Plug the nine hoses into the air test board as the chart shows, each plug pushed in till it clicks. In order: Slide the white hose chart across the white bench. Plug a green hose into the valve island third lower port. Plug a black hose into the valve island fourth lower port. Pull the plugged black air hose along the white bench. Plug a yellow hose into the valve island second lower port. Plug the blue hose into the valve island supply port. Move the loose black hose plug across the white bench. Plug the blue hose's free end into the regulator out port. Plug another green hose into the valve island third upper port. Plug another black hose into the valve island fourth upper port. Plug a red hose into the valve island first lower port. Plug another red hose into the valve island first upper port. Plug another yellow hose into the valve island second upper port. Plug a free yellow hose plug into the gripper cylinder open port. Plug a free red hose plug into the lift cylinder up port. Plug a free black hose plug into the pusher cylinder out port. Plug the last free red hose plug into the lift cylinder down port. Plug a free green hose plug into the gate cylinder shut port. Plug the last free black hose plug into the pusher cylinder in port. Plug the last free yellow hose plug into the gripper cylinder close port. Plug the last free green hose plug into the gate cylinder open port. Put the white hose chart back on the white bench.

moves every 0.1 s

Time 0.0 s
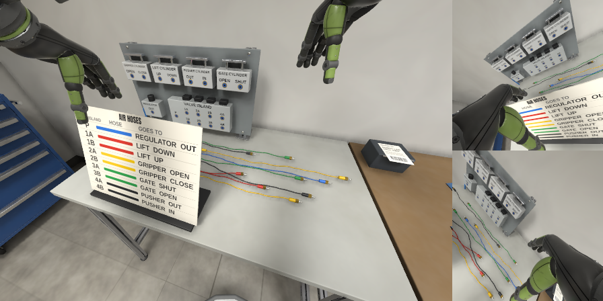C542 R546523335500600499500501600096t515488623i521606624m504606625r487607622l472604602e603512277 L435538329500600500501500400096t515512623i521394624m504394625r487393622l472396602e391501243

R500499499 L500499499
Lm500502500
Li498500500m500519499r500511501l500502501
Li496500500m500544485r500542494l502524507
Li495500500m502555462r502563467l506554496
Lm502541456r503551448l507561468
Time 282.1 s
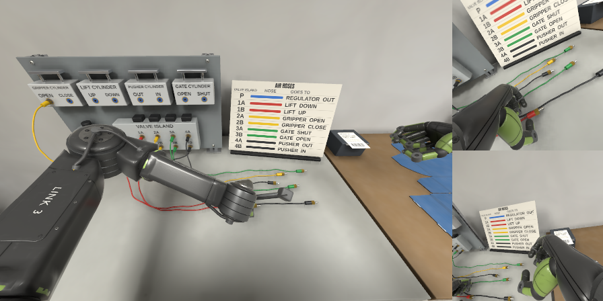C542 R607566324422561514517500598015t517525606i517568607m506543574r490540566l479539559e633564223 L521622320521598501500501400015t517474606i517432608m506457574r490460566l479461559e438555310

L500503501
L500504500
L499504499
L499504499
L499504499500500499500
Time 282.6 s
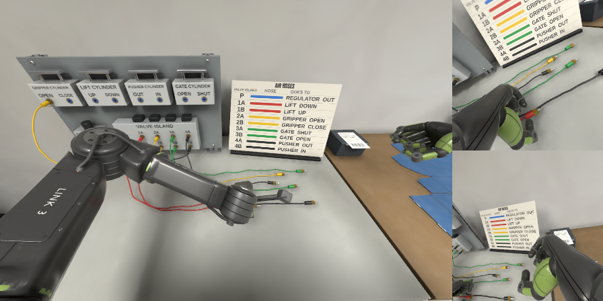C542 R607566324422561514517500598015t517525606i517568607m506543574r490540566l479539559e633564223 L521624320520598501500501400015t517474606i517432608m506457574r490460566l479461559e438556310

L499504499
L499504499
L499504499
L499504499
L499504499
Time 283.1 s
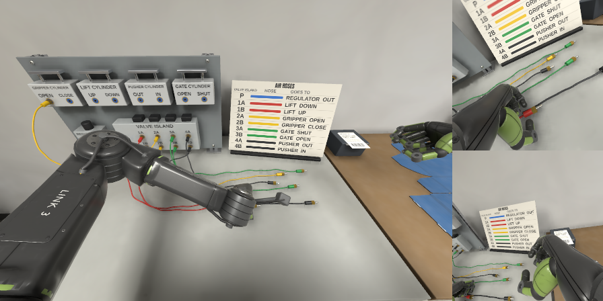C542 R607566324422561514517500598015t517525606i517568607m506543574r490540566l479539559e633564223 L521627320521598501500501400015t517474606i517432608m506457574r490460566l479461559e438558310

L499504499
L499499499
hold
hold
hold
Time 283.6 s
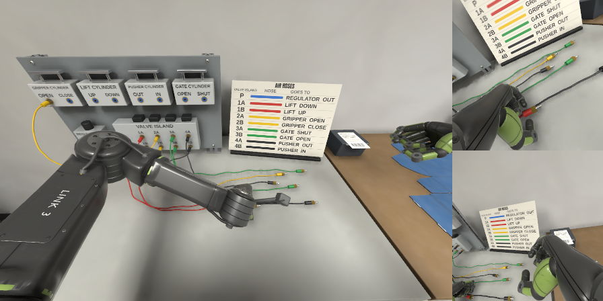C542 R607566324422561514517500598015t517525606i517568607m506543574r490540566l479539559e633564223 L521627320521598501500501400015t517474606i517432608m506457574r490460566l479461559e438558310

hold
Lt500500501
L499499500t501495500i501505500
L498500501500499500500
L498500502
Lt500498499i500503498
L499500500500500500500t500491496i501509495m500500497r500499498l500500498
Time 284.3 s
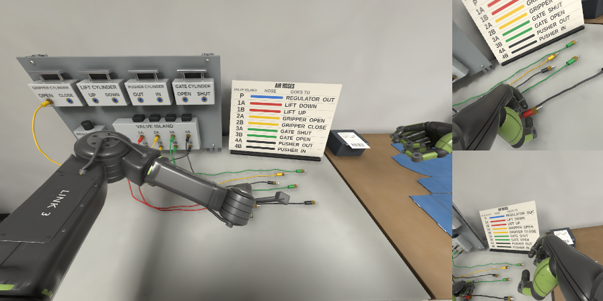C542 R607566324422561514517500598015t517525606i517568607m506543574r490540566l479539559e633564223 L521627321521598501501500400007t518469605i518438607m506457574r490460566l479461559e438558310

Lt501484493i503515492r500500497
Lm500500497r500500497l501500497
Lt500505503i499495503m500500502r500500502l500500502
Lt500507504i498493504m500500503r500500502l500500502
Lt500500501i498501501
